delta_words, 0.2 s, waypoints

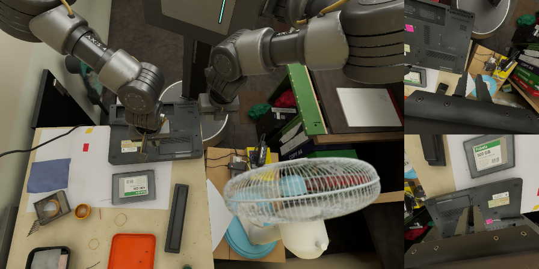R -89 672 238, 0 100 1, -99 0 -11, 10. L 99 622 308, -1 100 0, 99 1 11, 19. Base. Camera 1529, 9 92 37, 99 -10 0

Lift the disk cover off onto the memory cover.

R left 1 up 1 near 1 tipaway 0 close 10 L right 0 B500500500
